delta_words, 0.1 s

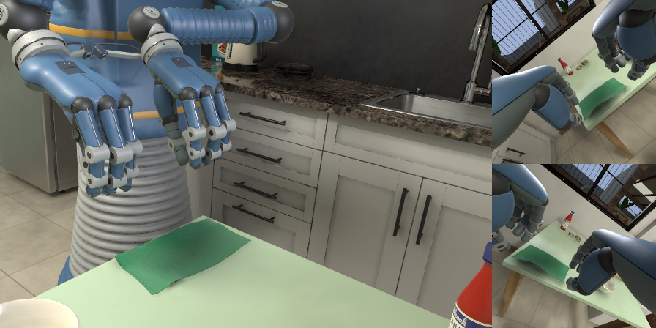R -211 283 678, 18 97 -15, 77 -24 -59, 30, tips 26 47 198, 37 103 200, 7 103 199, -22 103 194. L -91 284 833, 19 97 -15, -65 24 72, 30, tips 26 -47 198, 37 -103 200, 7 -103 200, -22 -103 194. Camera 424, 3 33 94, 100 -8 0

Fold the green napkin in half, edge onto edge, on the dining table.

done
